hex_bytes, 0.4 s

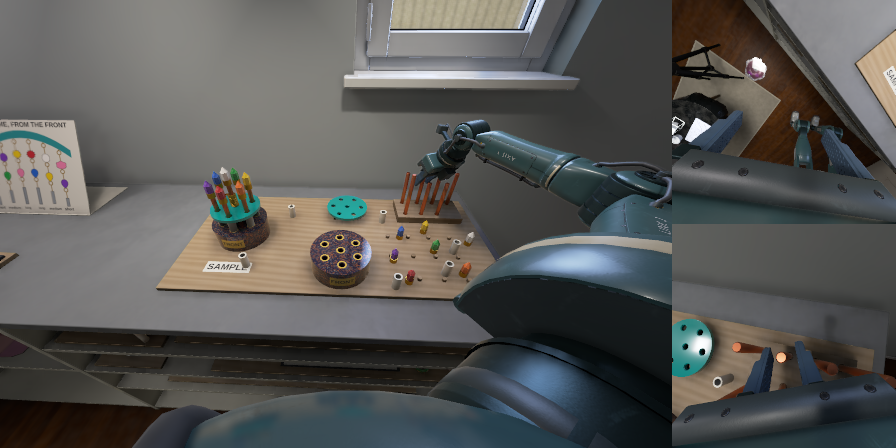R 273 369 648, -20 85 49, 93 0 37, 31. L -542 193 95, 0 100 0, 85 0 52, 110. Base. Head -32 40. Camera 489, 0 65 76, 100 0 0

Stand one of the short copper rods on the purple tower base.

800800800800800800FF9800800800800800800000800800800800800
